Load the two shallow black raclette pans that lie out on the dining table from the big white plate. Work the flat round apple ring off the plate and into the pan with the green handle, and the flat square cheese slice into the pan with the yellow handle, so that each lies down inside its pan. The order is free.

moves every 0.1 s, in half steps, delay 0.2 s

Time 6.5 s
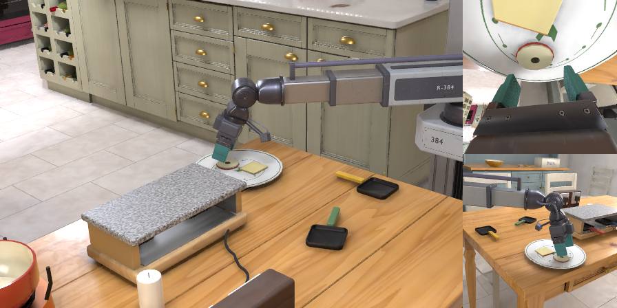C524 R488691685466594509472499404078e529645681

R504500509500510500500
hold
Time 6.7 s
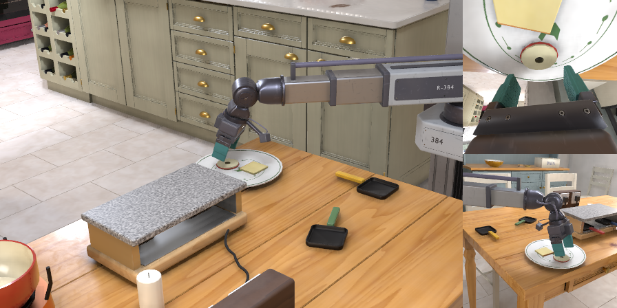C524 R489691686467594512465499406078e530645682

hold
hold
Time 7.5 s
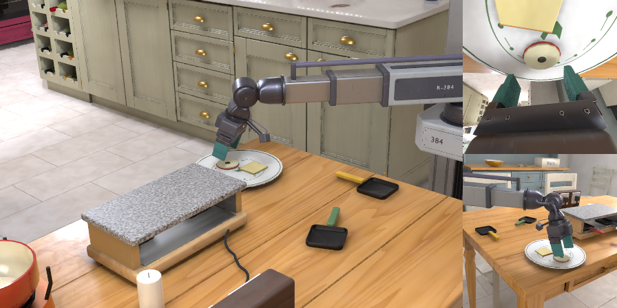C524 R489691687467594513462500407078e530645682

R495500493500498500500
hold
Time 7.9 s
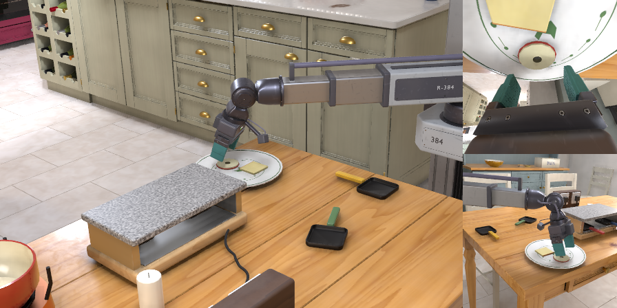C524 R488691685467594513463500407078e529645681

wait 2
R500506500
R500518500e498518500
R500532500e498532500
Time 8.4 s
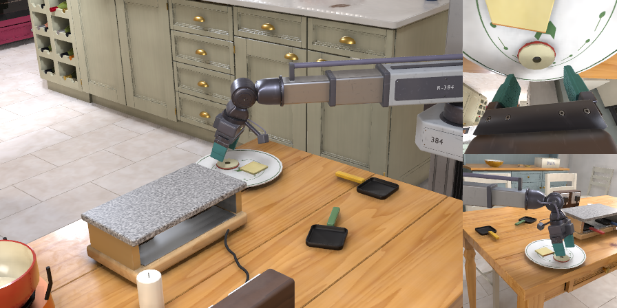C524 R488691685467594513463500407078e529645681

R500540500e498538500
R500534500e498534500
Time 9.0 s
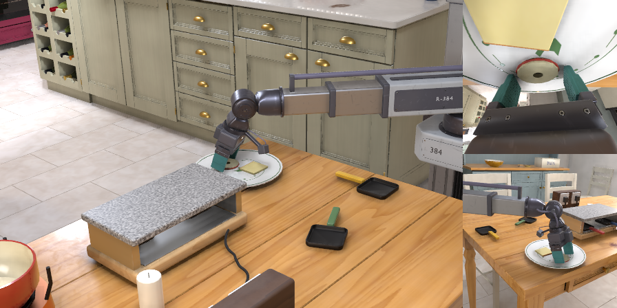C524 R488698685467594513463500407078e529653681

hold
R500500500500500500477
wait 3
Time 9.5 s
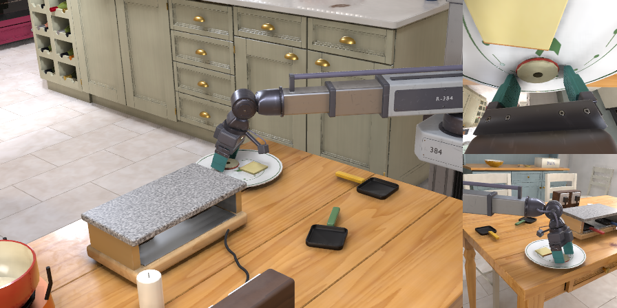C524 R488698685467594513463500407078e529653681

hold
hold
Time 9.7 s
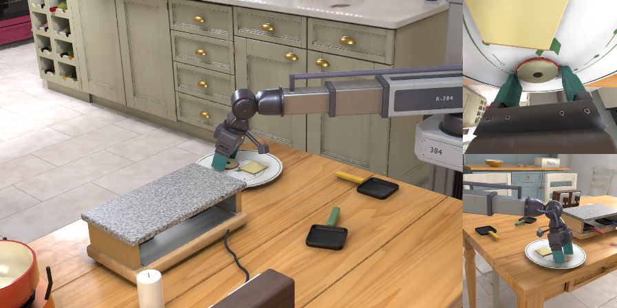C524 R488698685467594513463500407068e529653681

hold
hold
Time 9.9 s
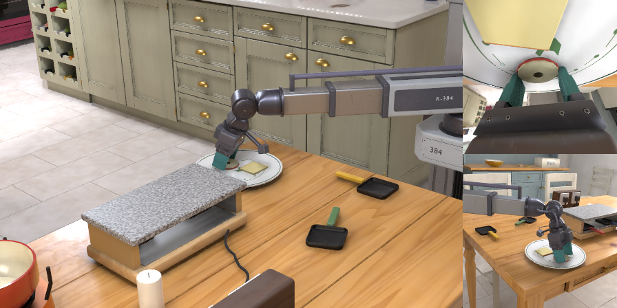C524 R488698685467594513463500407061e529653681

R500494500500500500494
R500482500e498482500
R500468500e498466500
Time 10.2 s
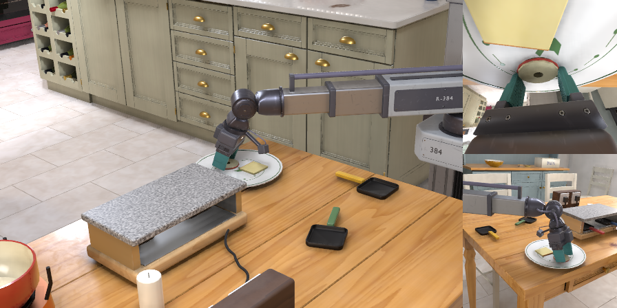C524 R488698685467594513463500407060e529653681

R500460500e498460500
R500464500e498464500
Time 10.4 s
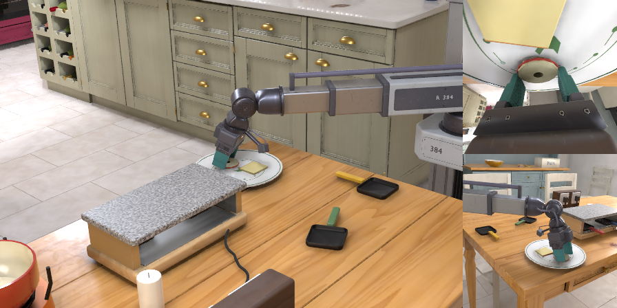C524 R488697685467594513463500407060e529651681

R500480500e498480500
hold
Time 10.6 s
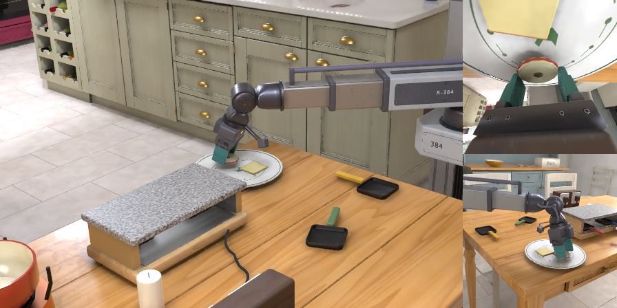C524 R488693685467594513463500407060e529647681

hold
R510502484500496500500
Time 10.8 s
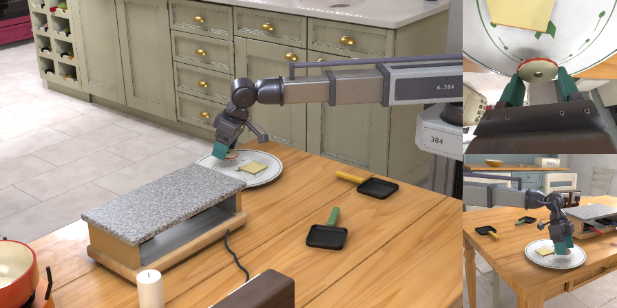C524 R488690685467594513463500407059e529644681

R521500462500490500500
R535500436500486500500
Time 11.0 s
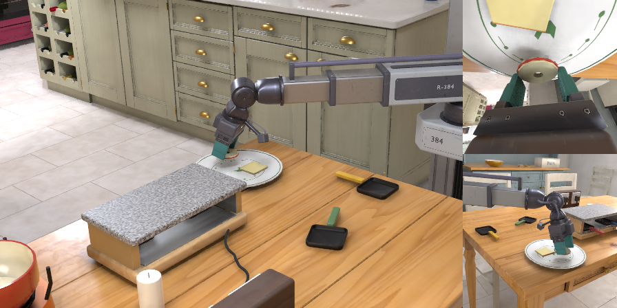C524 R488690685467594513463500407059e529645681

R544500420500482498500
R551500409500478498500
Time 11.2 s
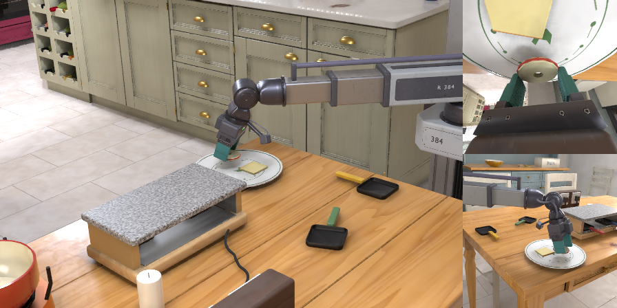C524 R490690682467594512466500406059e531645678

R552500403498478500500
R553500401498478500500
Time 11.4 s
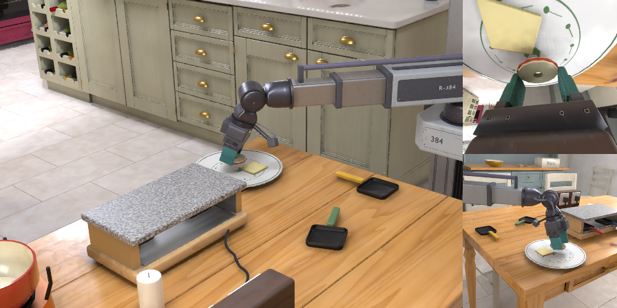C524 R494690674466594510472500404059e535645672

R552500403500478500500
R552500403500476500500
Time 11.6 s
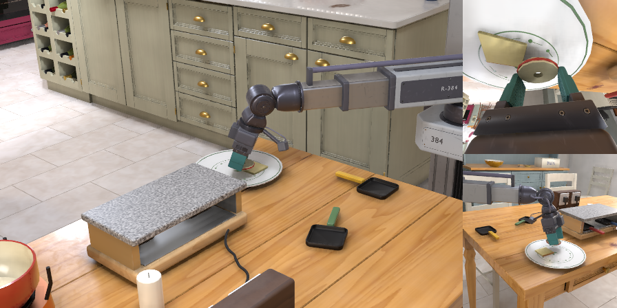C524 R500690664466594507480500402059e541645665

R555500401498476500500
R555502401498478498500
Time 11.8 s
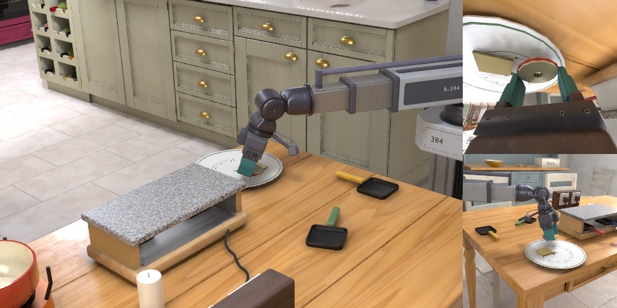C524 R505690654465594505487500401059e546645658

R552502403498478498500
R552500403498478500500
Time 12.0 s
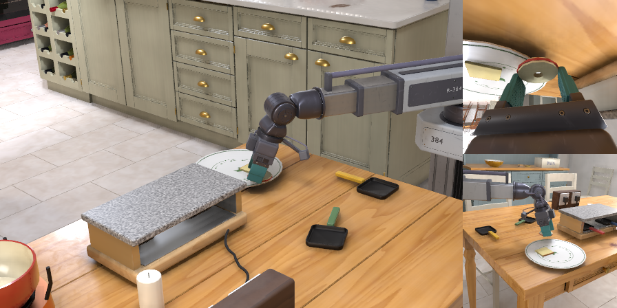C524 R510690644465594502496500400059e551645651

R553500401500476500500
R552500403500476500500
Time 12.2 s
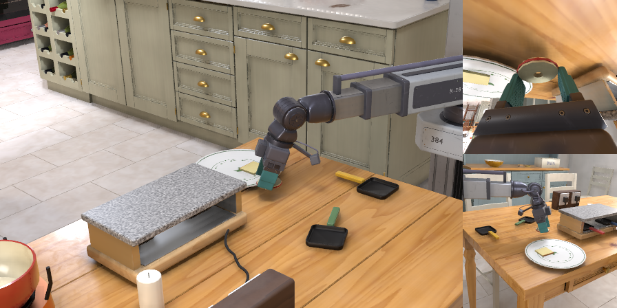C524 R516690634466594499503500400059e556645644

R552502403498476498500
R554500403498478498500
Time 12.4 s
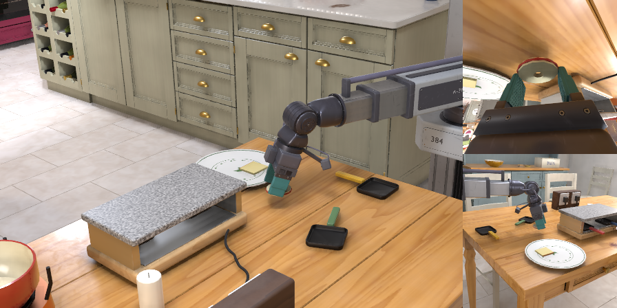C524 R521690624465594496511500401059e560645637

R555500401498478500500
R553500401498478500500
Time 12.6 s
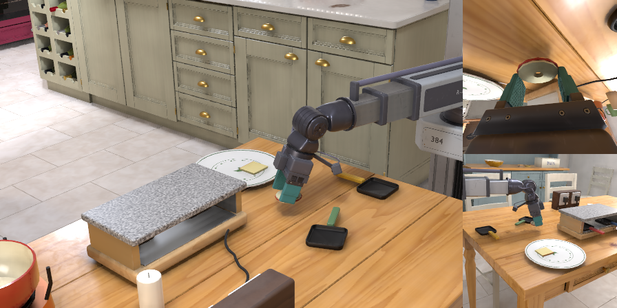C524 R525690617466594494518501402059e565645630

R552500405498478500500
R546500414500480498500
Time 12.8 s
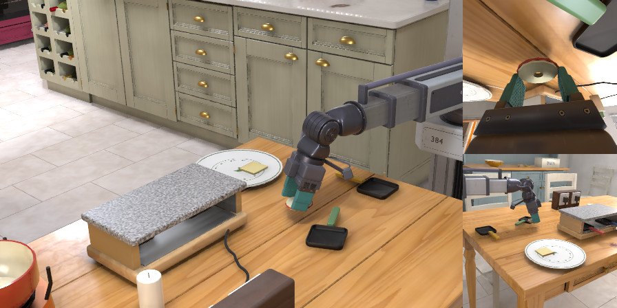C524 R532690604467594491527500404059e569645623

R541500425500482498500
R531502441498486500500
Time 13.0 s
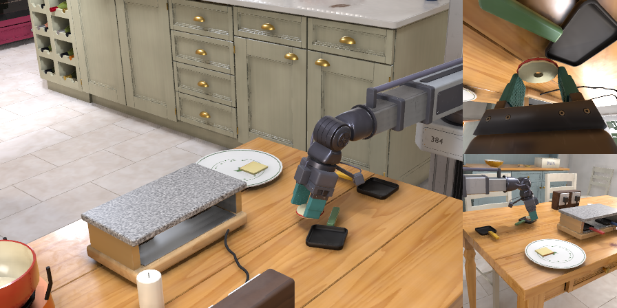C524 R538690594468594488534500406059e573645616

R521502460498490500500
R511500478
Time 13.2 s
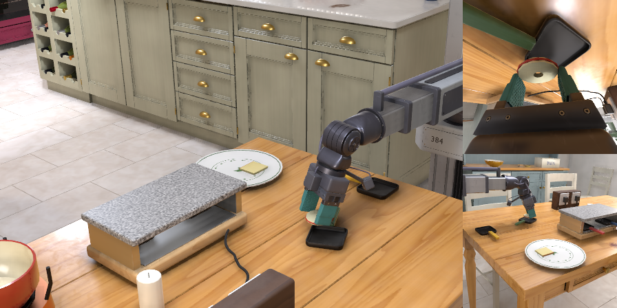C524 R542690586469594487540500409059e576644610

R505498487500498500500
R503500495500498500500
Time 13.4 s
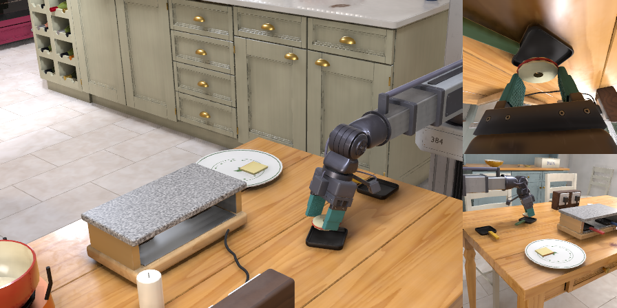C524 R544691583469594485543500410059e577645607

hold
hold
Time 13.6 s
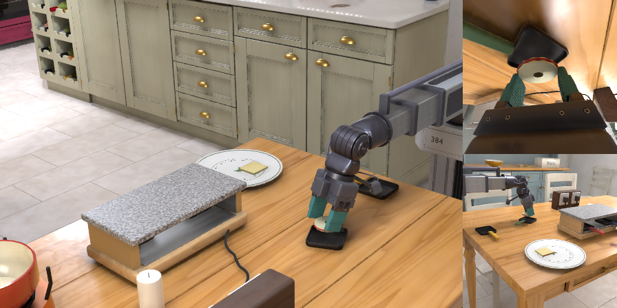C524 R545690580470594485544500410059e578645605

hold
hold
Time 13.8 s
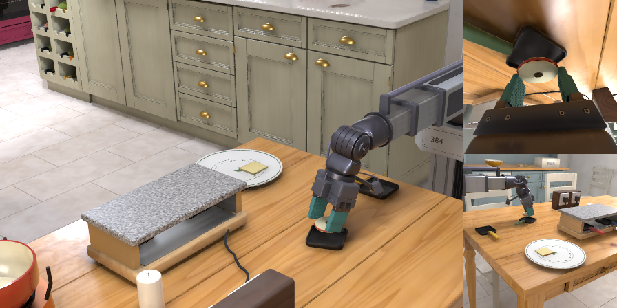C524 R545691580470594484545500411059e578645605

R498498502
R497498503
R499500504
hold
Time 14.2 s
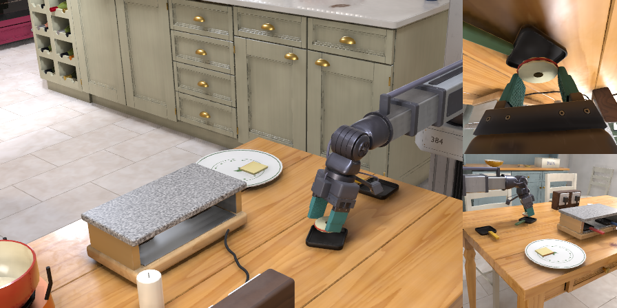C524 R545691580470594484545500411059e578645605

hold
hold
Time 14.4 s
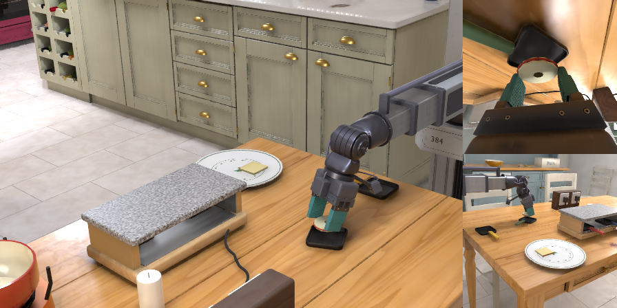C524 R545690581470594484545500411059e577645606

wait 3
R500506500
R500518500e500518500
R500534500e500534500
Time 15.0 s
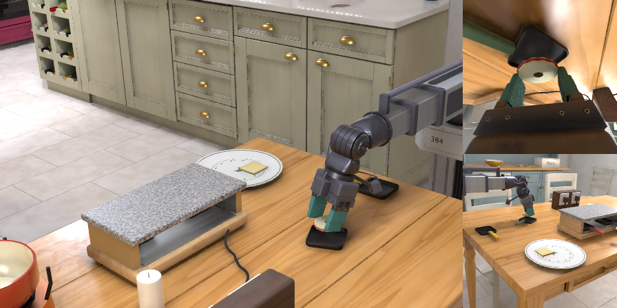C524 R545690581470594485545500411059e578645606

R500542500e500542500
R500538500e500538500
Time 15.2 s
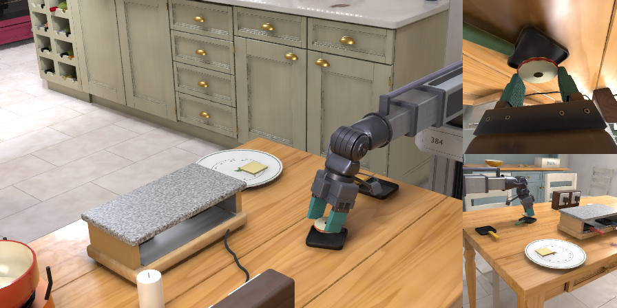C524 R545692581470594484545500411059e578646606

R500522500e500522500
hold
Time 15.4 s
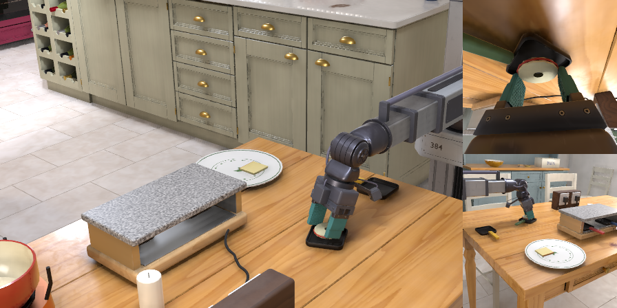C524 R545696581470594484545500411059e578650606

hold
R500500500500500500510
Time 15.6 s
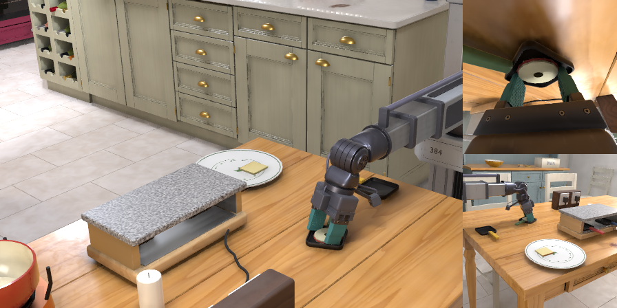C524 R545699581470594484545500411059e578653606

R500500500500500500506
hold
hold
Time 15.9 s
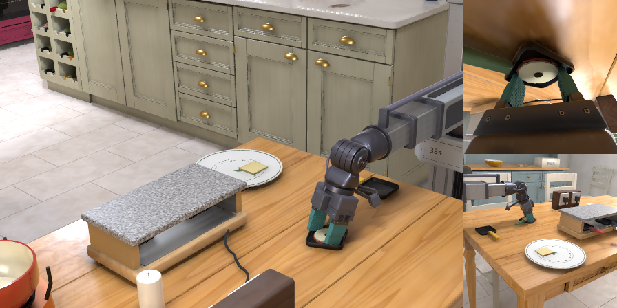C524 R545699581470594484545500411059e578653606

hold
hold
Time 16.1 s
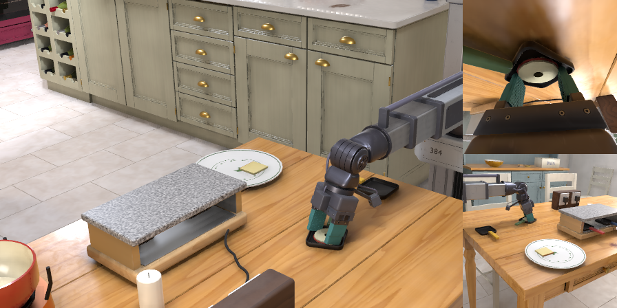C524 R545699581470594484545500411062e578653606

R498500500
hold
hold
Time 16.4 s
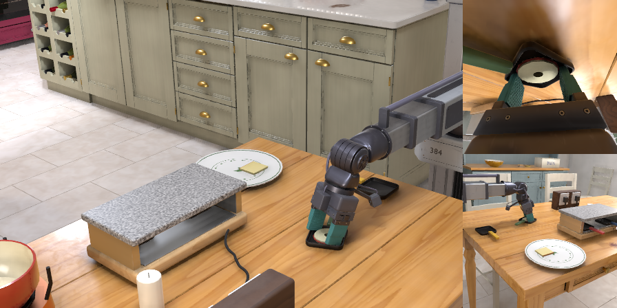C524 R545699581470594484545500411065e578653606

R498498500
R498486500e498486500
R500472500e500470500
R500460500e500460500
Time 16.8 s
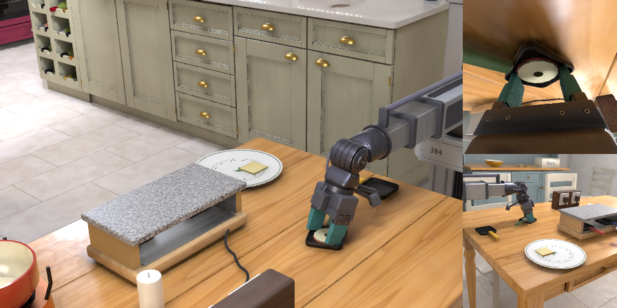C524 R545698581470594484545500411065e578653606

R500460500e500460500
R500472500e500472500
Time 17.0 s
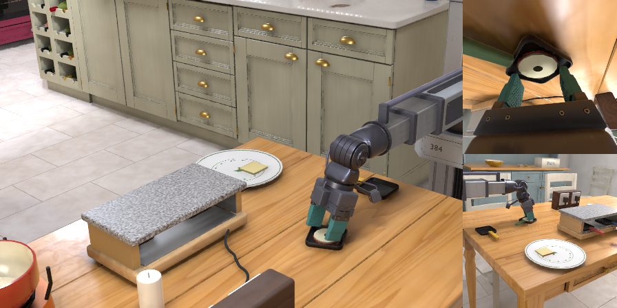C524 R545695581470594484545500411065e577650606

hold
hold
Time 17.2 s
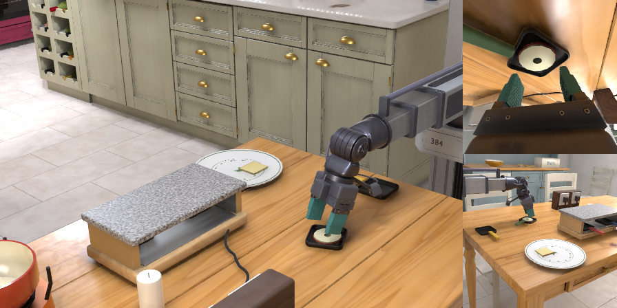C524 R545692581470594484545500411065e577646606

hold
R492500519500498500500
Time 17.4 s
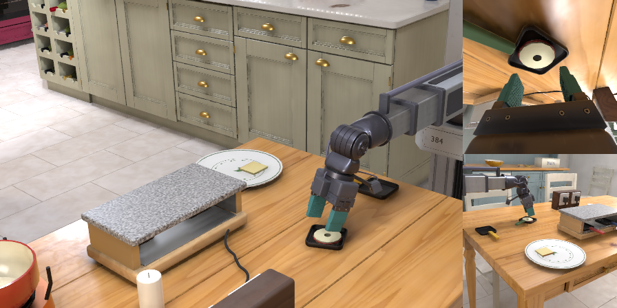C524 R545690581470594484545500411065e577644606

R483500541500496500500
R472500570500492500500
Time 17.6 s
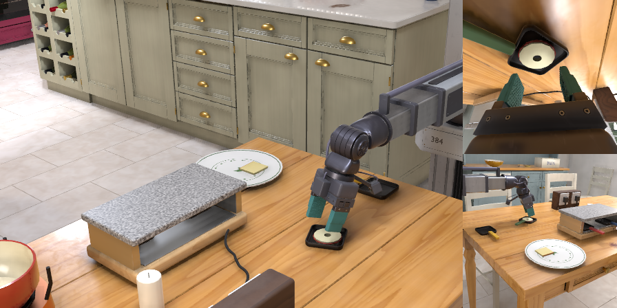C524 R545691581470594484545500411065e578645606

R464500590500490500500
R457500603500490500500
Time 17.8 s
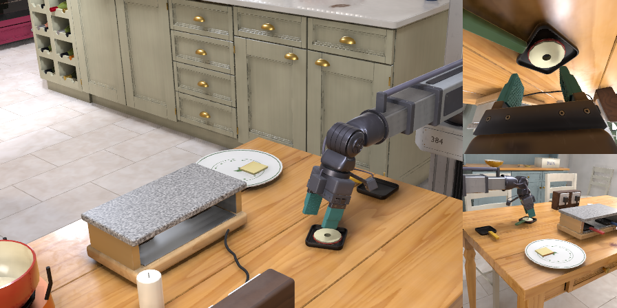C524 R543691585470594484546500411065e576645609

R456500605500490500500
R456500605502490500500
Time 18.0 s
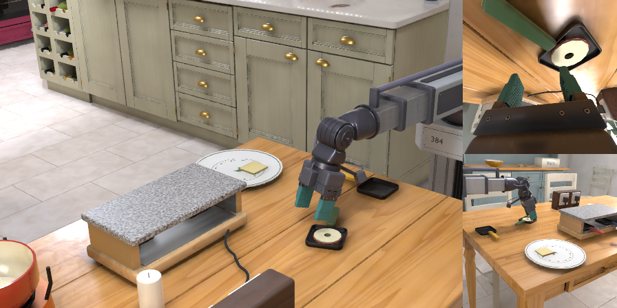C524 R539691596471594482550499414065e574645618

R456500607502490500500
R456500607502490500500
